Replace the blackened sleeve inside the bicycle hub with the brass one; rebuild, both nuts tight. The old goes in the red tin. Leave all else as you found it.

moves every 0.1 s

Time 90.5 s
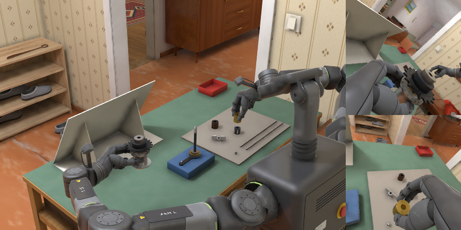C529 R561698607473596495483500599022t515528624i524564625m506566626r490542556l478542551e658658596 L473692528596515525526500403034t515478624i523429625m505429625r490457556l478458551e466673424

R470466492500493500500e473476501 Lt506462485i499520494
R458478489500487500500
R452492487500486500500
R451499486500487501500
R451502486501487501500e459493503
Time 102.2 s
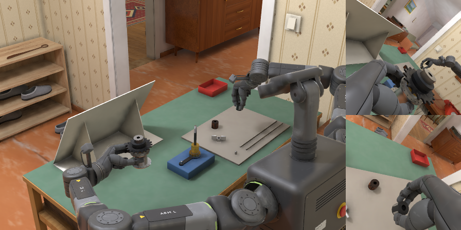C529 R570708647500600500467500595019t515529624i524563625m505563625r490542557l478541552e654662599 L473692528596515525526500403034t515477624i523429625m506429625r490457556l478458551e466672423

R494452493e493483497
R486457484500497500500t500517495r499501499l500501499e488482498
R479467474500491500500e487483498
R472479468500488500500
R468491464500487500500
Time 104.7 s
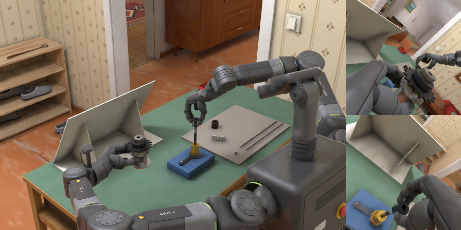C529 R522699595500600501423500564019t514529624i524563625m505563626r490543556l478542551e619648598 L473692528596515525526500403033t516477624i523429625m505429625r490457556l478458551e466673423

R502505500
R502504500
hold
hold
hold
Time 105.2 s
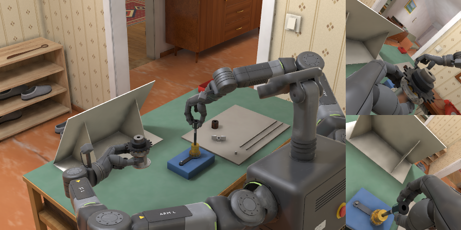C529 R522701595500600501423500564019t514529624i524563625m505563626r490543556l478542551e619649598 L473692528596515525526500403033t516477624i523429625m505429625r490457556l478458551e466673423

R502507499
R502516500m500489495
R502517500 Lt505462485m500516494
R502511500e498503501
R502505500e499500500
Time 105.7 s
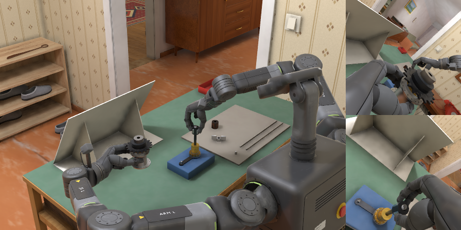C529 R522708595500600500423500564019t514529624i524563625m506563625r490543556l478542551e618652599 L473692528596515525526500403033t515477624i523429625m505429625r490457556l478458551e466673423

Re499498499
hold
hold
R502510500
R502522500
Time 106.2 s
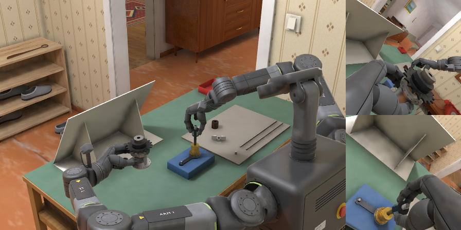C529 R522711595500600501423500564019t514529624i524563625m506563625r490543556l478542551e618652599 L473692528596515525526500403033t514477624i523429625m505429625r490457556l478458551e466673423

R502526500
R502522500
R502515499
R502508499
hold
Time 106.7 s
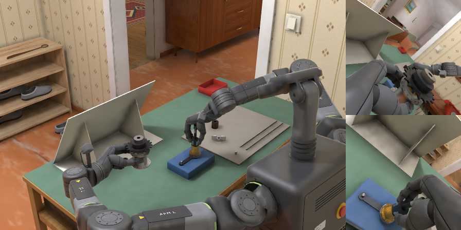C529 R522720595500600501423500564019t514529624i524563625m506563625r490543556l478542551e617657601 L473692528596515525526500403033t514477624i523429625m505429625r490457556l478458551e466673423

R502500500
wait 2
Rt501513497i499495499m500492497
Rt500504499i500498500m500497499
Rt500499500i500501500m500501500
Rt500499500i500501500m500501500
Rt500498500i500502500m500502500
Rt500498500i500502500m500502500
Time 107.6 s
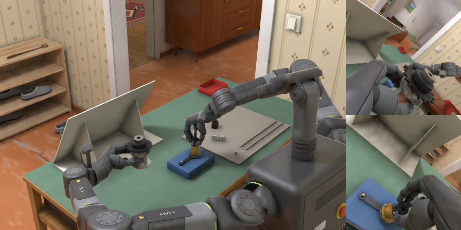C529 R522720595500600501423500564023t514527625i524565626m506565626r490543556l478542551e617657601 L473692528596515525526500403033t514477624i523429625m505429625r490457556l478458551e466673423

Rt500495500i500506500m500506500r500499501l500499501
Rt501494500i500507500m500507500r500500503
Rt501496500i500505500r500499504l501498505
Rr500499503l501499504
Rm501501500r500497504l501499506
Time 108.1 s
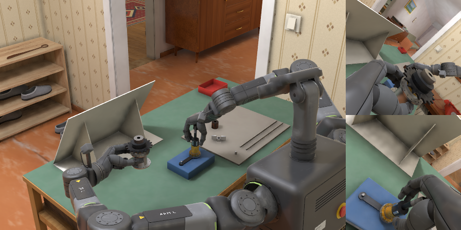C529 R522720595500600501423500564036t515522625i524572626m506572626r490542560l478540555e617657601 L473692528596515525526500403033t514477624i523429625m505429625r490457556l478458551e466673423

Rr500498504
R501496500l500499504
R502482499r500500502l500500502
R502466499r500500502e502483494 L503497502
R502457500r500500502e504480493 L513497515
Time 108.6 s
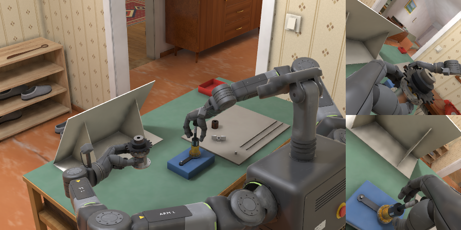C529 R522713595500600501423500564036t515521625i524572626m507572626r490540565l478539560e618654600 L473692528596515526526500403033t514477624i523429625m505429625r490457556l478458551e466672424

R502457500e504482493 L523496529
R507460504e508487495 L528497537
R514464509e514489496 L527496537
R526473515e526494499 L527496536
R537483521 L527496536
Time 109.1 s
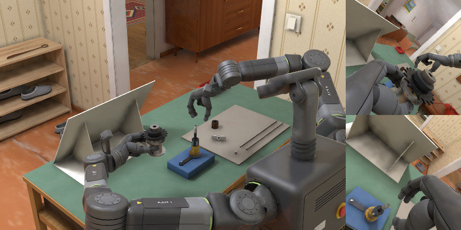C529 R527694599500600501423499564036t515521625i524572626m507572626r490540566l478539560e625647598 L486691546596515525525500403033t514477624i523429625m505429625r490457556l478458551e463669437

R543490524 L528496536
R544494525 L528497536
R543494525 L527497536
R539493523e535511497 L526497536
R525495514e521506497 L526496536
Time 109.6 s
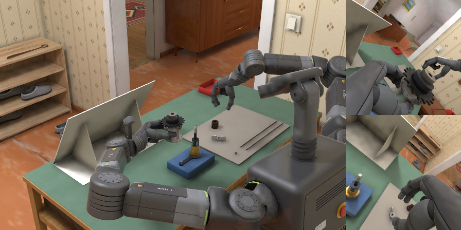C529 R548691611499600500423499564036t515521625i524572626m507572626r490540566l478539560e648654598 L499691564596515525525500403033t514477624i523429625m505429625r490457556l478458551e462668455

Re506502499 L526496535
L525496535
L525497535
L526496535
L525498534
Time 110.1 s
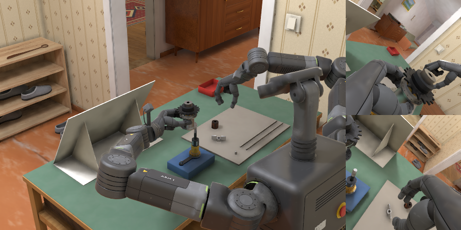C529 R552690614500600500423500564036t515521625i524572626m507572626r490540566l478539560e649654598 L514691586596515525525500403033t514477624i523429625m505429625r490457556l478458551e465669475

L520508526
L512519515
L504524505
L500524500
L499522498
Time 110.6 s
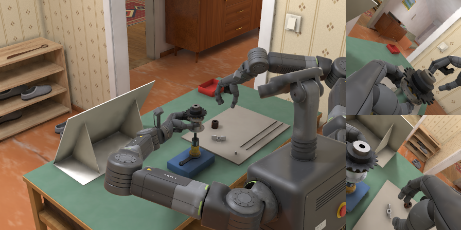C529 R552690614500600500423500564036t515521625i524572626m507572626r490540566l478539560e649654598 L520701595596515525526500403033t514477624i523429625m505429625r490457556l478458551e467677484

L500518498
L501510498
hold
L500497498
hold
hold
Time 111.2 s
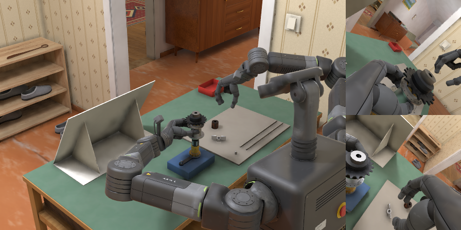C529 R552690614500600500423499564036t515521625i524572626m507572626r490540566l478539560e649654598 L520707595596515525526500403033t514477624i523429625m505429625r490457556l478458551e467682485

hold
R500499498
R499498497
L499497498t508462485
hold
R500499498
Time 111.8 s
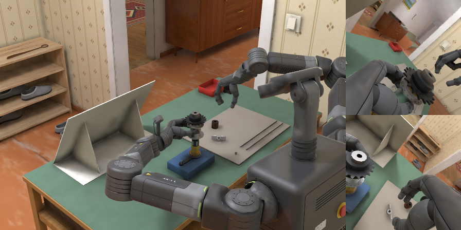C529 R551690613500600500423500564036t515521625i524572626m507572626r490540566l478539560e649654598 L520707595596515525526500403033t515477624i523429625m505429625r490457556l478458551e467681484

hold
L501498499
L501500499500500501500
L501502499
L500503499500500501500
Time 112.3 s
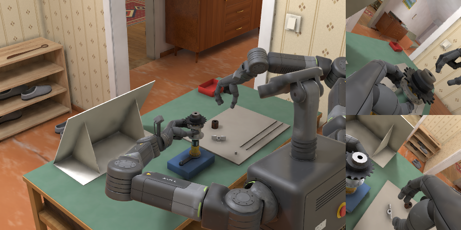C529 R551690613500600500423500564036t515521625i524572626m507572626r490540566l478539560e649654598 L520708595595516525526500403033t515477624i523429625m505429625r490457556l478458551e467682485

L500503499500500501500
L500503498
L500503498
L500502498
L500501498
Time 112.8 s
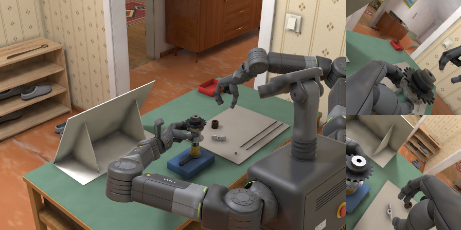C529 R551690613500600500423500564036t515521625i524572626m507572626r490540566l478539560e649654598 L520711595595517525526500403033t515477624i523429625m505429625r490457556l478458551e467683485

hold
hold
L500497499
hold
L500498499
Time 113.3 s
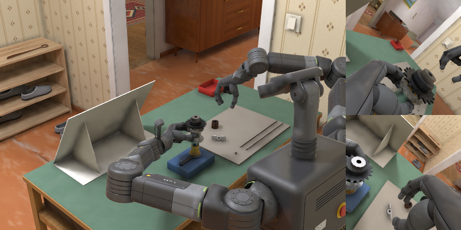C529 R551690613500600500423500564036t515521625i524572626m507572626r490540566l478539560e649654598 L520711595595517525526500403033t515477624i523429625m505429625r490457556l478458551e467684485

L500501499500500502500
L500505498
L500507498
L500508498
L500507499
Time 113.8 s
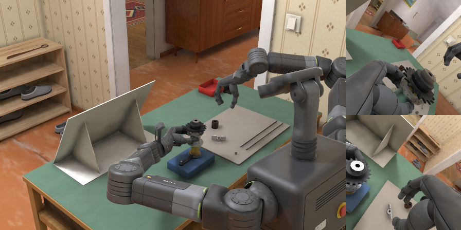C529 R551690613500600500423500564036t515521625i524572626m507572626r490540566l478539560e649654598 L520716595595519525526501403033t515477624i523429625m505429625r490457556l478458551e467686486

L500506499
L500504498500500500500
L500503498
hold
hold
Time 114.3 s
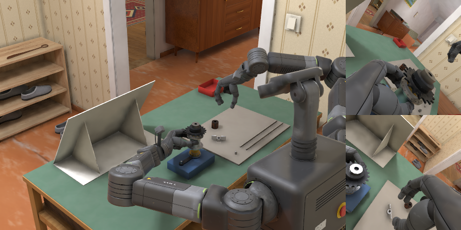C529 R551690613500600500423500564036t515521625i524572626m507572626r490540566l478539560e649654598 L520719595595519525526500403033t515477624i523429625m505429625r490457556l478458551e468688486

hold
L500502499
L500508498
L500510498
L500507499
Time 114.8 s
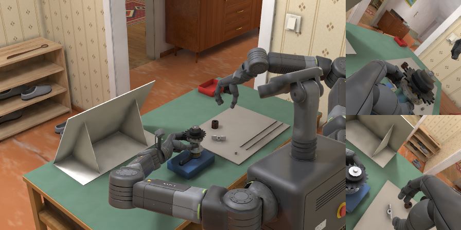C529 R551690613500600500423500564036t515521625i524572626m507572626r490540566l478539560e649654598 L520723595595519525526500403033t515477624i523429625m505429625r490457556l478458551e468690486

L501505499
L500503498
L500500498t506462485
hold
hold
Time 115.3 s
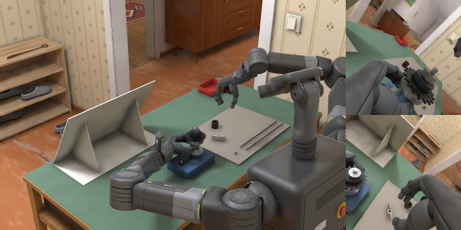C529 R551690613500600500423499564036t515521625i524572626m507572626r490540566l478539560e649654598 L520725595595519525526500403033t515477624i523429625m505429625r490457556l478458551e468692487

hold
R491500494t500498500i500502500m500502500 L500499499500500499500
R482502490t500492500i500508500m500507500 L500501499501500498500
R477504488t500487500i500513500m500513500 L500502498501500497500
R477504488500500500500t500483500i500516500m500516500e477492501 L499503498501500497500
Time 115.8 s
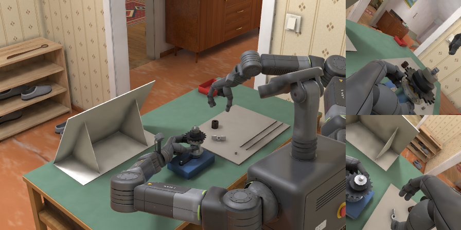C529 R544692610500600500423500564055t515512625i524582626m507582626r490540566l478539560e643653599 L520725595595516525526501403034t516477624i523429625m505429625r490457556l478458551e469694487

R478503488t500485500i500515500m500515500
R478503488 L500502498
R478503489
R478504489 Lt503462485
R478504489
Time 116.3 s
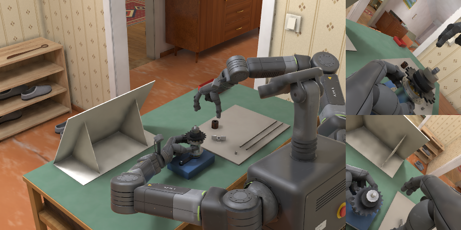C529 R532694604500600500423500564080t515500625i524594626m507594626r490540566l478539560e631650599 L520726595596515525526501403034t516477624i524429625m505429625r490457556l478458551e469695487

R478503488
R478503488e477495497
R479503488e478494496
R479503489
R480504490
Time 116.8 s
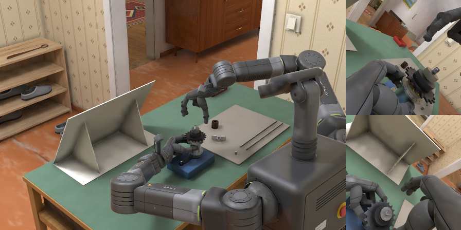C529 R520697599500600500423500564080t515500625i524594626m507594626r490540566l478539560e619648598 L520725595596515525526501403034t516477624i524429625m505429625r490457556l478458551e469695487

R488502493
hold
R501498499
hold
hold
R500499499
